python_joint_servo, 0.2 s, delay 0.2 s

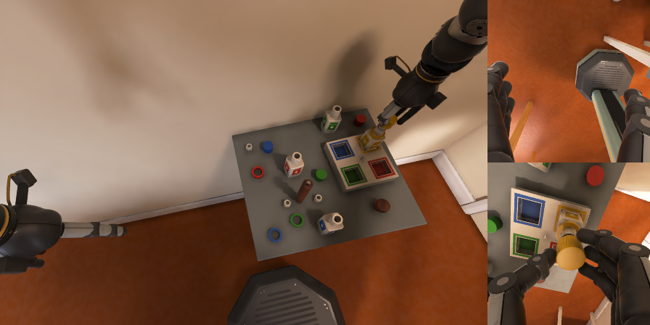R joints 124 44 -134 91 -70 23 -159, 569 -362 175, 0 0 -100, 34 -94 0, 28, tips 0 -22 144, 23 18 146, 0 24 148, -23 18 146. L joints -10 132 15 123 -65 34 -130, 411 380 278, 0 0 -100, 0 -100 0, 126, tips 0 76 145, 23 -74 147, 0 -74 147, -23 -74 147. Torso joints 692. Base. Camera 295 65 707, 41 -4 -91, -22 -97 -6
right.servo_j([2.161, 0.776, -2.347, 1.582, -1.220, 0.403, -2.772])
right.gripper.move(0.028)
right.move_thumb(0.000, -0.022, 0.144)
right.move_index(0.023, 0.018, 0.146)
right.move_middle(0.000, 0.024, 0.148)
right.move_ring(-0.023, 0.018, 0.146)
left.servo_j([-0.173, 2.300, 0.256, 2.152, -1.141, 0.593, -2.265])
left.gripper.move(0.126)
left.move_thumb(0.000, 0.076, 0.145)
left.move_index(0.023, -0.074, 0.147)
left.move_middle(0.000, -0.074, 0.147)
left.move_ring(-0.023, -0.074, 0.147)
torso.move(0.692)
base.move(0.000, 0.000, 0.000)

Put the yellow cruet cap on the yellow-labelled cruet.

right.servo_j([2.143, 0.778, -2.347, 1.582, -1.205, 0.390, -2.767])
right.gripper.move(0.014)
right.move_thumb(0.000, -0.015, 0.143)
right.move_middle(0.000, 0.014, 0.145)
